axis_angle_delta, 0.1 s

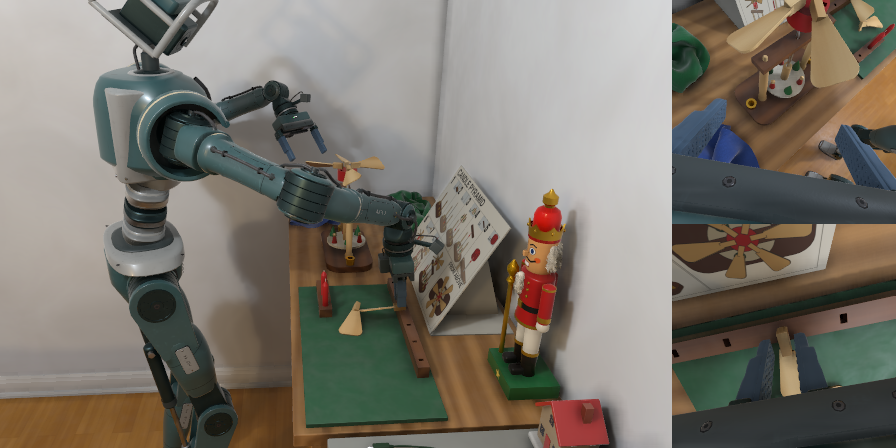R 469 -397 66, 8 -2 -100, -34 -94 -1, 22. L 466 153 258, 21 -64 -74, -95 -32 0, 110. Base. Camera -176 -1421 773, 39 83 -40, 91 -42 1

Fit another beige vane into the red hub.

right position: 0.1 0.0 -0.8; rotation: -0.19 -0.98 0.08 0.1
left position: 0.0 0.0 0.0
base: 0.0 0.0 0.0
